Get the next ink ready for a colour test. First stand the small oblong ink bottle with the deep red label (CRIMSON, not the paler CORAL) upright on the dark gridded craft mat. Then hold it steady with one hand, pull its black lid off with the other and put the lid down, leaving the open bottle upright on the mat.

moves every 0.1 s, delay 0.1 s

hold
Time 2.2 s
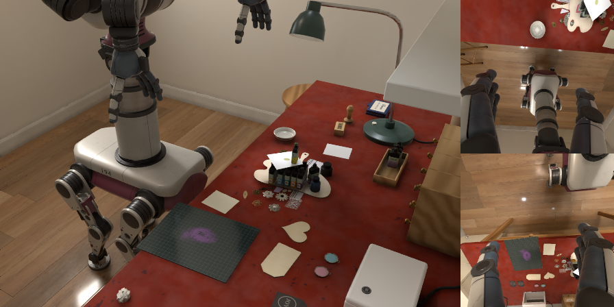C533 R437631503500600500551500586126t500425645i523574647m500574647r477574647e432507548 L513611585500600500449500414126t500576645i523426647m500426647r477426647e517527660

Ri500503499r500503499
Ri500511495r500511495
Ri500517491r500517491
Ri500520489r500520489
hold
Ri500513491r500513491
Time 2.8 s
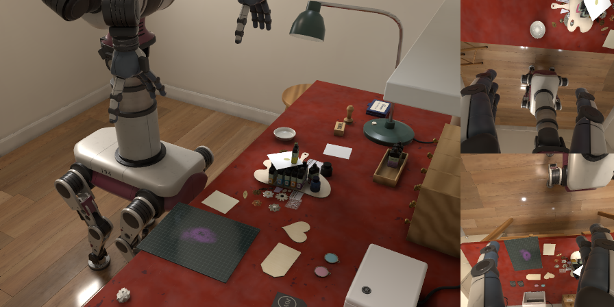C533 R437631503500600500551500586126t500425645i523592638m500574647r477592638e432507548 L513611585500600500449500414126t500576645i523426647m500426647r477426647e517527660

Ri500507494r500507494
hold
Ri500504496r500504496
Li500498499r500498499
Li500490495r500490495
Li500486493r500486493
Li500480489r500480489
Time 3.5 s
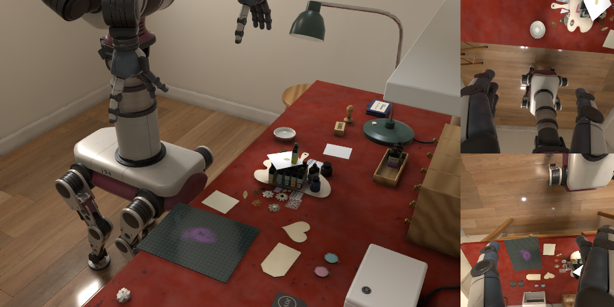C533 R437631503500600500551500586126t500424645i523599633m500574647r477599633e432507548 L513611585500600500449500414126t500576645i523421644m500426647r477421644e517527660

Li500484491r500484491
Li500487491r500487491
Li500491492r500491492
hold
hold
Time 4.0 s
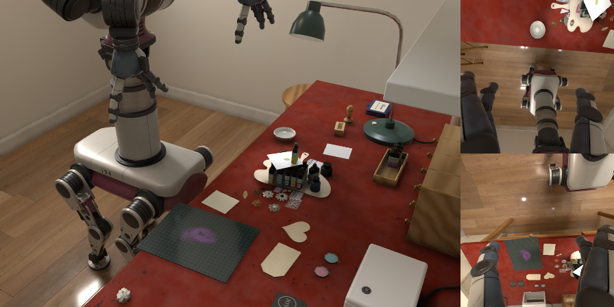C533 R437631503500600500551500586126t500424645i523599633m500574647r477599633e432507548 L513611585500600500449500414126t500576645i523401632m500426647r477401632e517527660

Re492496494
Re481492484 Li500499500r500499500
Re475490479
Re474492479
Re476494480
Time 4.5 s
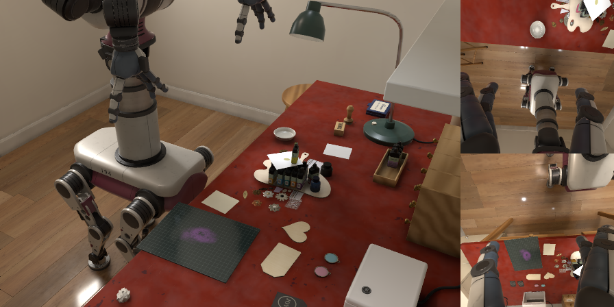C533 R437631503500600500550500586126t500424645i523599633m500574647r477599633e426504543 L513611585500600500449500414126t500576645i523397629m500426647r477397629e517527660

Re477496481
Re479497482
Re480498482
Re480500482
Re480501482
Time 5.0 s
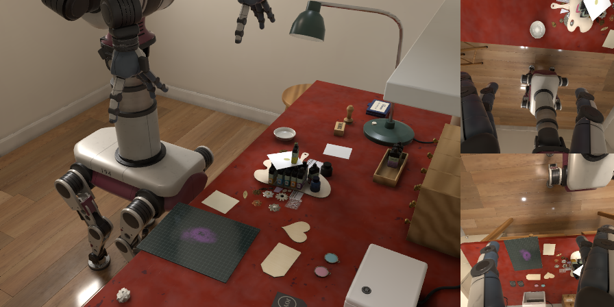C533 R437631503500600500551500586126t500424645i523599633m500574647r477599633e414502533 L513611585500600500449500414126t500576645i523398629m500426647r477398629e517527660

Re480502482
Re479503482
Re478505481
Re477506479
Re475508477
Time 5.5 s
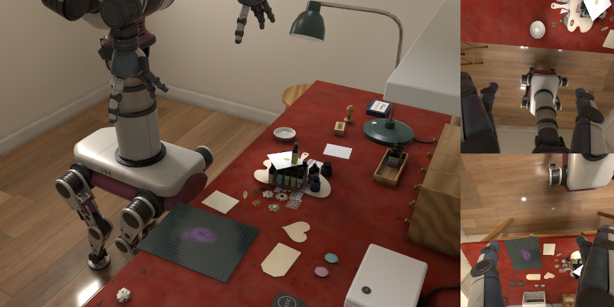C533 R437631503500600500550500586126t500424645i523599633m500574647r477599633e402503523 L513611585500600500449500414126t500576645i523398629m500426647r477398629e517527660

Re473511475
Re471515473
Re469519470
Re468524468
Rt500504500m500496500e472525472 Lt500496500m500504500
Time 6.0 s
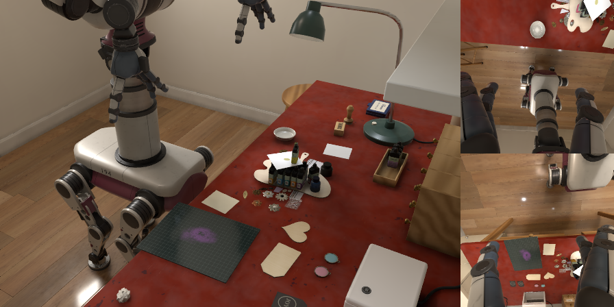C533 R437631503500600500551500586126t500424645i523599633m500574647r477599633e387510509 L513611585500600500449500414126t500576645i523398629m500426647r477398629e517527660

R503501500500502500500t500512500m500488500e487516484 L500502499499502499500t500488500m500512500
R506502500500504500500e503505495 L500504498497503499500m500512500
R511502501500508500500t500510499m500489499e514499500 L500507496494506498500t500490500m500511500
R515503501500512500500t500508499m500490499e520498501 L499510494492509497500t500492499m500511499
R519504501500515500500t500507500m500489500 L499513491490511496500t500493500m500511500
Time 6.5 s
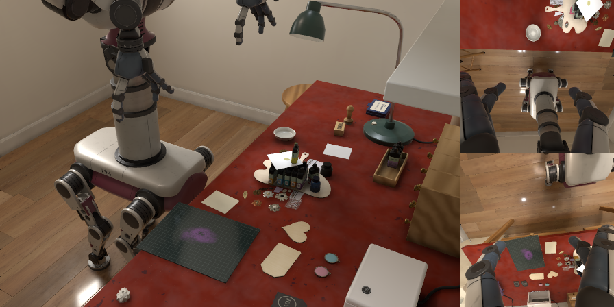C533 R441631503500600500558500581105t500437645i523599633m500560647r477599633e383517501 L513613583502600494443496418106t500563645i523398629m500440647r477398629e517528661

R522504500501517499500t500506500m500488500 L499515490489512495500t500494500m500511500
R523504501501517499500t500507500m500487500 L499515490488513495500t500494499m500512500
R523505501500517499500t500507500m500488500 L498515490488513496500t500493499m500512500
R523505501500518499500t500508500m500488500 L499516490488513496500t500492500m500512500
R524504501500518499500t500509500m500488500 L500516490488514495500t500491500m500512500
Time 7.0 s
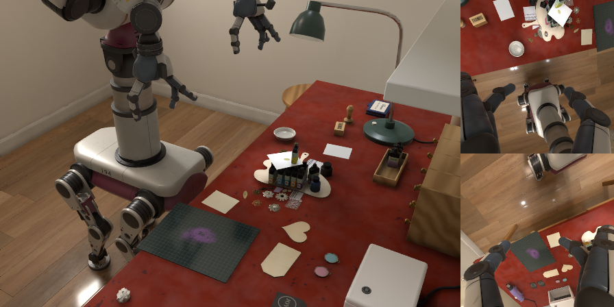C533 R452634504501600500581499559079t500446645i523599633m500543646r477599633e398516503 L512621577506596473425486435079t500554645i523398629m500457647r477398629e520532665

R523504500501518499500t500509500m500488500 L499515490488514495500t500491500m500512500
R523505500501517499500t500509500m500488500 L498515490488513495500t500491500m500512500
R523505500500517499500t500509500m500488500 L499516490488513496500t500491500m500512500
R523505501500518499500t500509500m500494500 L500516490488513496500t500491500m500505500
R523504501500518499500t500511500m500495500 L500516491487513495500t500489500m500505500
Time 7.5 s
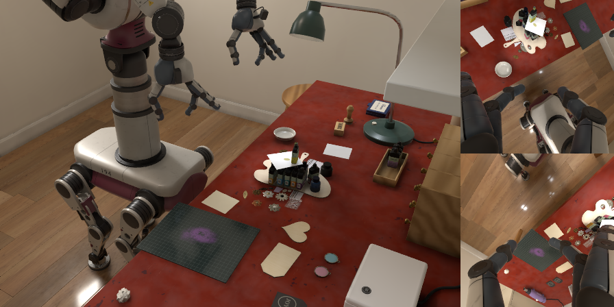C533 R465636504502600500596498529051t500457645i523599633m500526647r477599633e412517506 L511629571505587451410482460051t500543645i523398629m500474647r477398629e525539667

R523504500500518499500t500511500m500496500 L499516490487513495500t500488500
R523505500500517499500t500512500 L499516490488513496500t500488500
R523505501500517499500t500513499m500498500 L500516489488513496500t500495500
R522504501500518499500t500504499i500504497m500494499r500504497 L501516489488513495500t500494498i500501501m500511497r500501501
R522504501500518499500t500510497i500501499m500484495r500501499e519507506 L501516490488513495500t500496500i500500499m500501500r500500499
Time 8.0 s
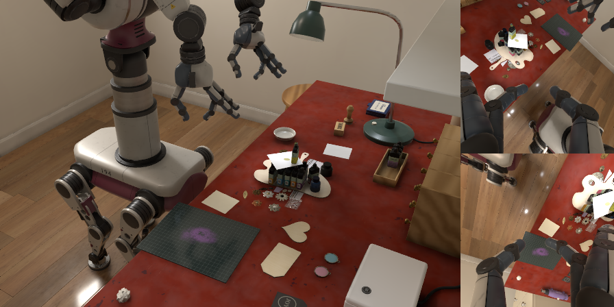C533 R477639504503600500600497496031t500472645i523599633m500521647r477599633e424519511 L511638565497574433402484487035t500530645i523398629m500477647r477398629e530553670

R523505500500517499500t500502500i500504497m500499500r500504497 L500516490488513495500t500495499m500505499
R523505500500517499500t500508499i500501499m500494498r500501499 L500516489488513496500t500490498i500502502m500510497r500502502
R523505501500518499500t500501501i500502498m500509502r500502498 L501517489488513496500t500499500i500498498m500498500r500498498
R523504501500518499500i500501499m500507502r500501499 L501516489487513495500t500499500i500496496m500494501r500496496
R523505501500518499500t500499501i500503497m500507502r500503497 L500516489487513495500t500502501i500496496r500496496
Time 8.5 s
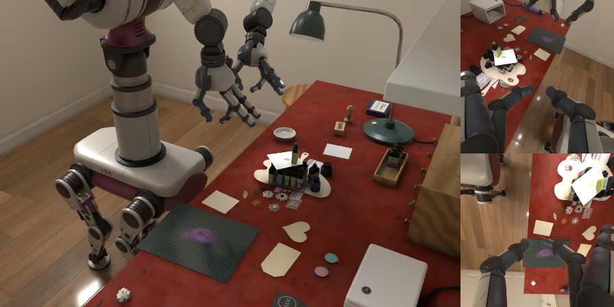C533 R490641505503600499593496463020t500478644i523600631m500516645r477600631e435523515 L510646559484559421401493515020t500523644i523401632m500485645r477401632e534570672

R523505501499518500500 L500516489488513496500
R523505501499517500500 L501515490489511496500i500498498r500498498
R523504501500517499500 L501513492491509497500
R522504500500518499500 L500509495494507498500
R522505500499518499500 L500505496496505498500
